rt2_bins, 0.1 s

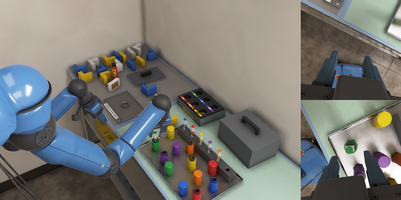R 617 -131 140, 15 26 -95, 87 -49 0, 50. L 483 95 182, 34 0 -94, 0 -100 0, 50. Base. Camera -118 -799 1104, 57 54 -62, 68 -74 -3

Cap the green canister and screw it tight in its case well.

0 120 111 122 118 131 149 119 128 128 128 128 128 128 121 128 128 128
